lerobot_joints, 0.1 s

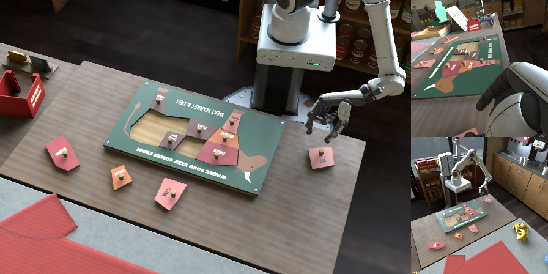R joints -46 35 114 155 -88 56, 523 137 78, 65 -31 -69, -41 -91 2, 27, tips 21 33 176, 21 101 178, 9 62 105, -14 57 93, -31 55 85. Torso joints 517. Base. Camera 1728 -87 1487, -62 -9 -78, -15 99 1
{"j1.pos": -45.5, "j2.pos": 34.9, "j3.pos": 114.1, "j4.pos": 154.5, "j5.pos": -88.2, "j6.pos": 56.4, "grip.pos": 20, "thumb_x.pos": 21.2, "thumb_y.pos": 32.7, "thumb_z.pos": 176.4, "index_x.pos": 21.4, "index_y.pos": 100.9, "index_z.pos": 178.2, "middle_x.pos": 8.8, "middle_y.pos": 61.8, "middle_z.pos": 105.2, "ring_x.pos": -13.8, "ring_y.pos": 56.8, "ring_z.pos": 93.2, "little_x.pos": -30.5, "little_y.pos": 55.3, "little_z.pos": 84.6, "t1.pos": 516.7, "forward.pos": 0.0, "left.pos": 0.0, "turn_left.pos": 0.0}

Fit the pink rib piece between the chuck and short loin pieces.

{"j1.pos": -48.4, "j2.pos": 36.8, "j3.pos": 113.0, "j4.pos": 153.3, "j5.pos": -86.9, "j6.pos": 56.7, "grip.pos": 20, "thumb_x.pos": 21.3, "thumb_y.pos": 32.6, "thumb_z.pos": 176.4, "index_x.pos": 21.2, "index_y.pos": 100.2, "index_z.pos": 178.1, "middle_x.pos": 8.7, "middle_y.pos": 62.0, "middle_z.pos": 105.7, "ring_x.pos": -13.8, "ring_y.pos": 56.9, "ring_z.pos": 92.8, "little_x.pos": -30.3, "little_y.pos": 55.3, "little_z.pos": 84.6, "t1.pos": 516.8, "forward.pos": 0.0, "left.pos": 0.0, "turn_left.pos": 0.0}
